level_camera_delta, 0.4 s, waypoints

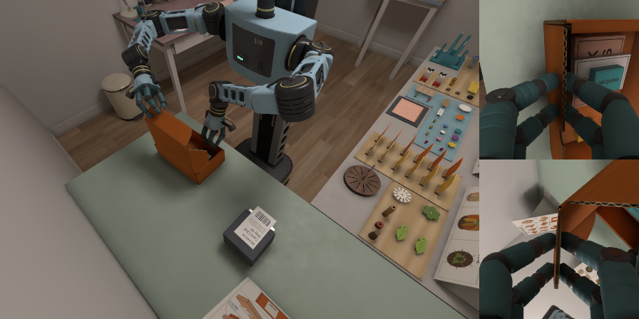R -274 514 561, 37 43 -82, 37 74 55, 0, tips 19 -9 128, 19 5 130, -19 3 130, -19 -10 131. L -109 691 584, -22 94 -26, -60 -34 -72, 0, tips 19 7 130, 19 -7 130, -19 -6 131, -19 7 131. Base. Camera 752, 0 81 59, 100 0 0

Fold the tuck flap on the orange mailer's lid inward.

R504516506475493541500t500507497i500476484m500481488r500527485 L500500500500500500501t500483491i500522486m500525485r500473484 B500500500
